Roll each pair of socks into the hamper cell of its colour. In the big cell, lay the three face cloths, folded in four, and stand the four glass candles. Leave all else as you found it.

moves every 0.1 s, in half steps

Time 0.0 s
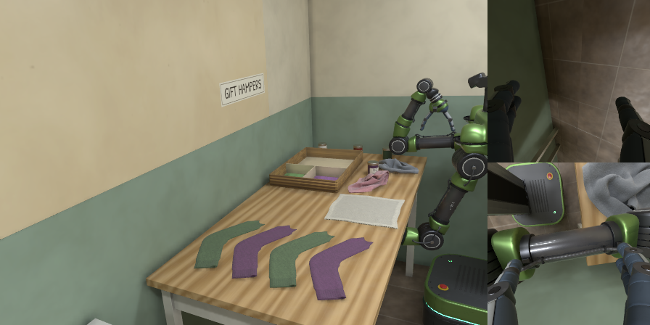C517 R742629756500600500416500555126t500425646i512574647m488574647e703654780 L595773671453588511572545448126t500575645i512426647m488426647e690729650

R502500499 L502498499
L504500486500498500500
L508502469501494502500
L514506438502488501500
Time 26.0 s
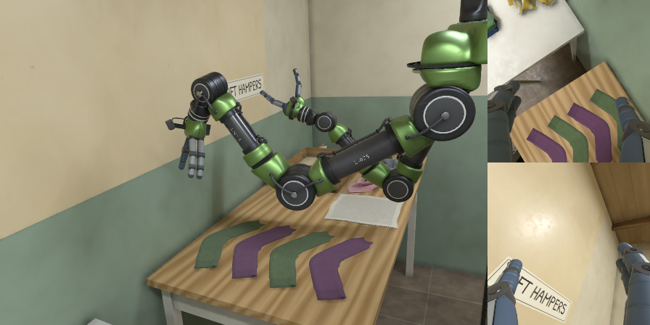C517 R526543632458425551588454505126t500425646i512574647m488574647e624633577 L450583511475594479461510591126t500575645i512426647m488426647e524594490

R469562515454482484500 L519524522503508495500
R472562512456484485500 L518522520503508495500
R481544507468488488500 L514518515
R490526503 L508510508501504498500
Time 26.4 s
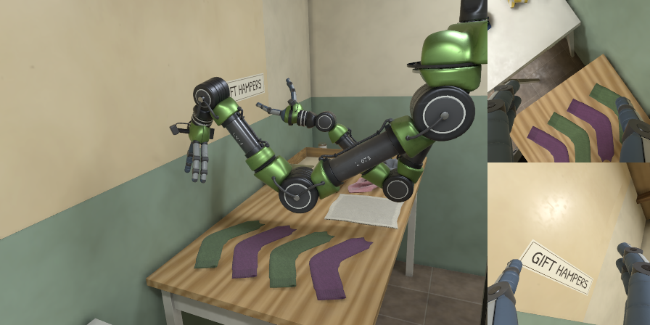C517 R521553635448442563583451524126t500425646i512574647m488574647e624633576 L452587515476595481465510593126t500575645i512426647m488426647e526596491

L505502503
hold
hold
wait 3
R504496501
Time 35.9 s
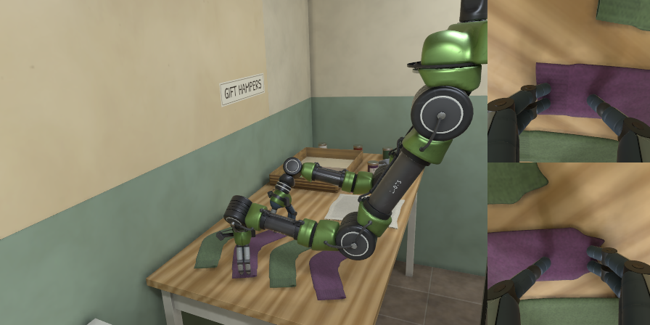C517 R518676597500600500584500555049t500466645i512533646m488533646e614629577 L482677535500600500503500600050t500534646i512467647m488467647e561629483

R494512493 L502510501
R496512495 L502508501
R499510498 L502508499
L502508499
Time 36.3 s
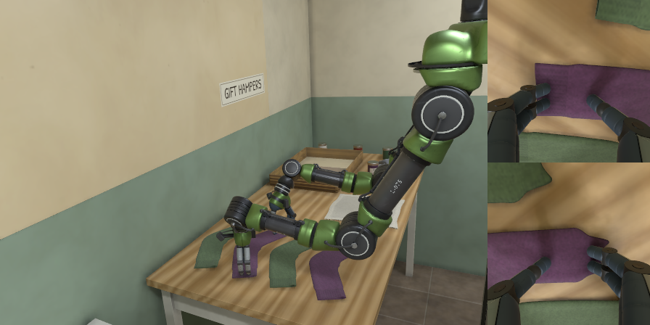C517 R518677596500600500584500555049t500467645i512533646m488533646e613629577 L482677535499600500503500600049t500533645i512467647m488467647e561628483

Rt500499500
Ri500500501m500500501
Lt500501500
hold
Rt500498501
hold
Lt500502501
hold
R502508499
Rt500504500i500496500m500496500 Lt500497500i500504500m500504500
R499508498t500505500i500495500m500495500 L502508501t500495500i500505500m500505500
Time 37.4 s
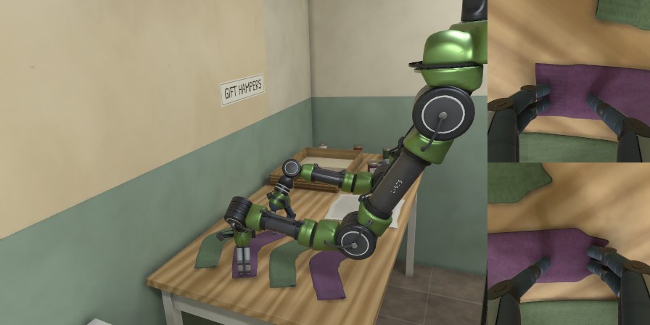C517 R518677596500600500584500555048t500467646i512532647m488532647e613628577 L482677535499600500503500600048t500533645i512468647m488468647e560628483

R497508497t500506500i500495500m500495500 L503508503
R497508497t500506500i500495500m500495500 L504508505499500498500t500495500i500505500m500505500
R497508497t500506500i500495500m500495500 L504508505t500495500i500505500m500505500
R496508495t500506500i500495500m500495500 L502508506t500495500i500505500m500505500
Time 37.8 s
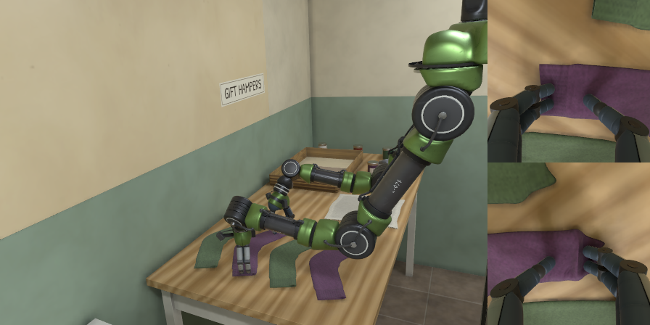C517 R516677596500600500583500555037t500473646i512527647m488527647e613628577 L482677536500600500503500600038t500528645i512473646m488473646e560628484

Rt500506500i500495500m500495500 L502508506t500495500i500505500m500505500
R498506494t500506500i500495500m500495500 L502506506t500495500i500505500m500505500
R499506496500500500500t500506500i500495500m500495500 L504506505500500500500t500495500i500505500m500504500
R496506495t500505500i500495500m500495500 L504506505t500495500i500504500m500504500
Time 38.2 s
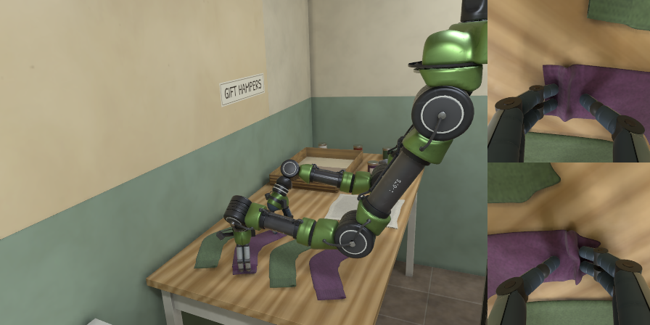C517 R516677595500600500583500555025t500480646i512522647m488522646e612628577 L482677537500600500504500600028t500523645i512478646m488478646e560628484

Rt500505500i500495500m500495500 L504506505t500496500i500504500m500504500
R496506495t500505500i500495500m500495500 L504506505t500496500i500504500m500504500
Rt500505500i500495500m500496500 L504506505t500496500i500504500m500504500
R497506497t500505500i500495500m500496500 L504506507t500496500i500504500m500504500
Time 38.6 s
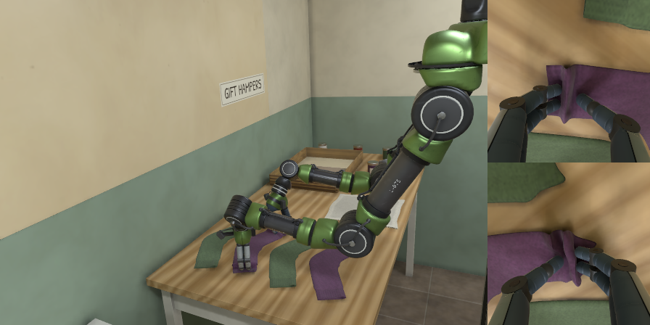C517 R514677595499600500583501555014t500485646i512516646m488517646e611628577 L482677538500600500503500600019t500519645i512483646m488482646e560628484

R497506497t500505500i500495500m500496500 L504506507t500496500i500504500m500504500
R496506495t500505500i500495500m500496500 L502506508t500496500i500504500m500504500
Rt500505500i500495500m500496500 Lt500496501i500504501m500504501
R498506494t500505500i500495500m500496500 L504506505t500496501i500504501m500504501
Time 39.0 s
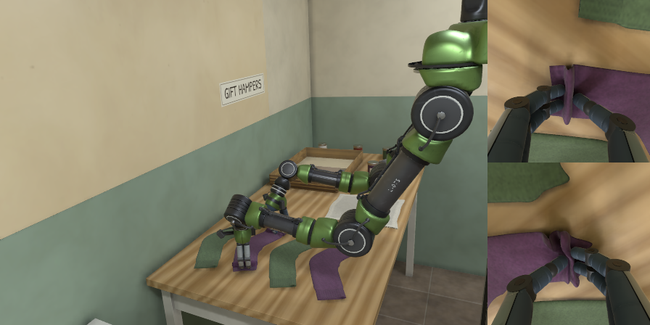C517 R514677594499600500583501555004t500491645i512511647m488513646e611627577 L482677540500600500504500600010t500514645i512487647m488487646e560627485

R499506496t500505500i500495500m500496500 L504506505t500496500i500504500m500504500
R499506496t500505500i500495500m500496500 Lt500495500i500505500m500505500
Rt500505500i500495500m500495500 Lt500495500i500505500m500505500
Rt500500499i500494500m500495500 Lt500495500i500505500m500505500
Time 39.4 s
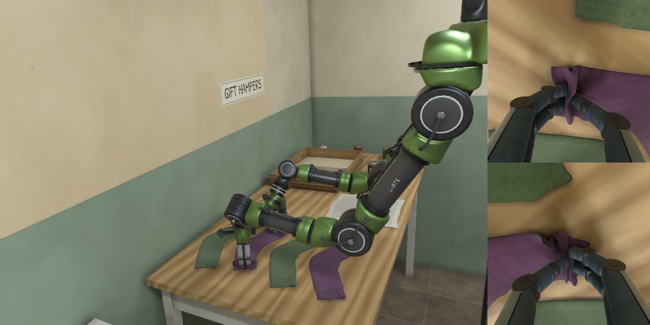C517 R513677594499600500583501555000t500494646i512508648m488511647e610627576 L482677541500600500504500600002t500510646i512491647m488491647e559627485

Rt500499499i500498499m500494499 Lt500499500i500506500m500505500
Rm500493499 Li500506500m500506500
Rm500493499 Li500507499m500507499
Rt500505498i500495498m500496498 Li500502499m500507499
Rt500514493i500488495m500490495 Lt500488495i500509496m500508496
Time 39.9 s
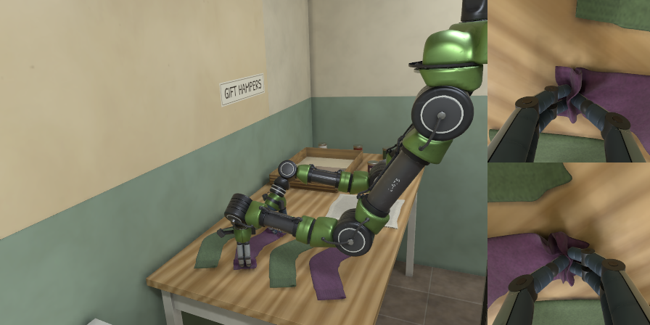C517 R513677593500600500583500555000t500491646i512507647m488507647e610627577 L482677540500600500504500600000t500511646i512494648m488495648e559627485

Rt500522488i500482491m500484491 Lt500480490i500515492m500514492
Rt500524486i500481490m500481490 Lt500473485i500521489m500519489
hold
Rt500523487m500482491 Li500519490
Ri500482491 Lt500476486
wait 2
R502494501 L502494499
